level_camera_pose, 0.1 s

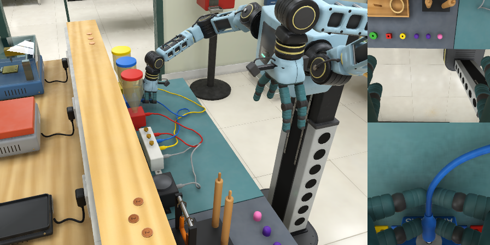R -169 879 1411, -21 98 -6, 31 0 -95, 1, tips 19 -8 108, 19 9 108, -19 12 107, -19 -12 107. L 218 433 676, 0 100 0, -32 0 95, 112, tips 19 66 131, 19 -66 131, -19 -66 131, -19 66 131. Base. Camera 1690, 0 57 82, 100 -1 0
R458720603479598494531500405001t500500500i500500500m500500500r500500500 L554608419500600500468500595112t500500500i500500500m500500500r500500500 B500500500

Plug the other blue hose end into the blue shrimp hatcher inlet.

R456719602473596491531500405000t500515486i500478478m500479480r500521478
